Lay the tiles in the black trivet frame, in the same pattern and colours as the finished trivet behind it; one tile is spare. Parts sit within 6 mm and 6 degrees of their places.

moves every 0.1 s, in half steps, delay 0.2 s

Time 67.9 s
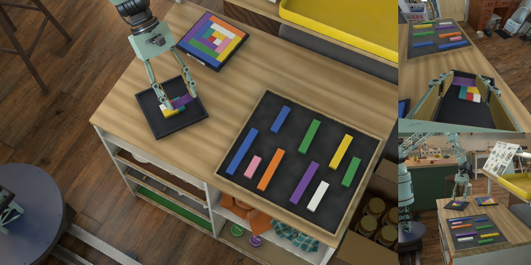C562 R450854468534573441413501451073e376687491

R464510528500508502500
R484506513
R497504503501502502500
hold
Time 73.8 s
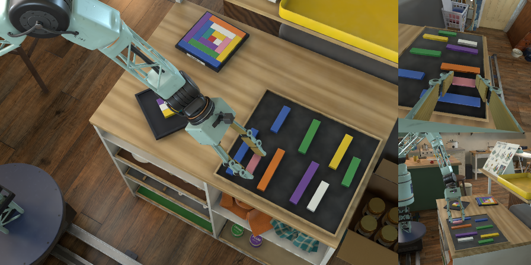C562 R509859411559575469454500411073e398692432

R424478549501474502500
R421488550501472502500
R414490555501470502500
R411494558501470502500
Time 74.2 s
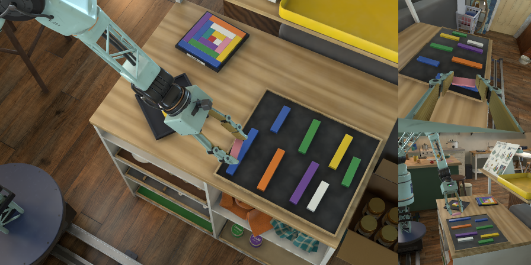C562 R494851422564575480471500404073e390680433

R411500560501470504500
R411502560501468502500
R411504558501466502500
R411508558503466503500
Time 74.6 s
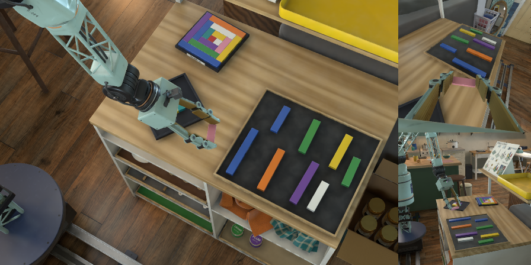C562 R474850434566575495493499400073e385673435

R411512560503468503500
R413512561503468503500
R413514559501466502500
R416518555501468502500
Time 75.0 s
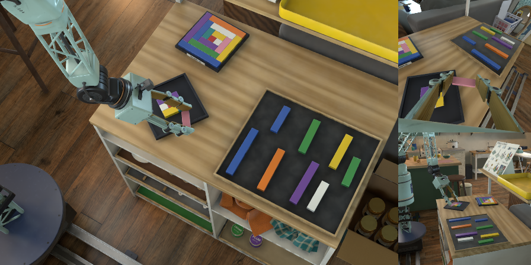C562 R454852447566575510517499401073e383671437

R421520552503470503500
R438518542503476503500
R458514529503482503500
R480510516
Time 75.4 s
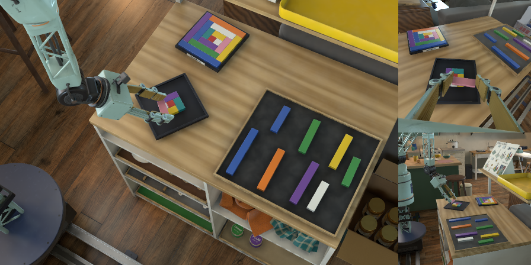C562 R436855459562575524537498407073e385674439

hold
R500502500500498500500
R500502500500498500500
R500500500
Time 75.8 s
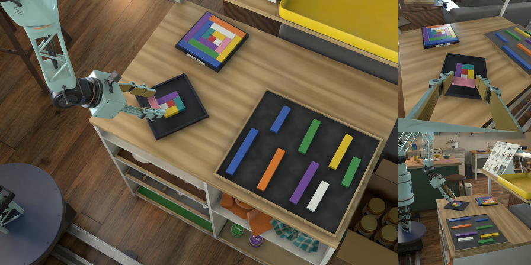C562 R432856462559575528543500410073e385675438

hold
hold
R502510500
R502524500
